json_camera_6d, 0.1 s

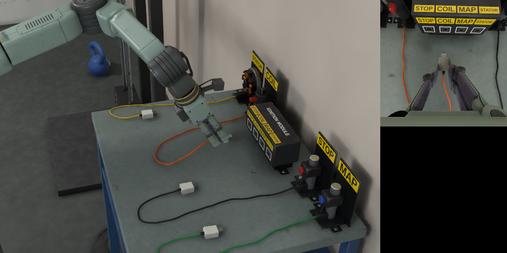R 65 18 1345, 47 61 64, 31 57 -76, 21. Camera 883, 0 -81 -59
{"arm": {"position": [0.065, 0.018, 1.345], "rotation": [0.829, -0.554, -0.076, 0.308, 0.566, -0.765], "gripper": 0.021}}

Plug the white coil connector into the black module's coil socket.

{"arm": {"position": [0.098, 0.014, 1.354], "rotation": [0.828, -0.553, -0.088, 0.296, 0.566, -0.769], "gripper": 0.000}}
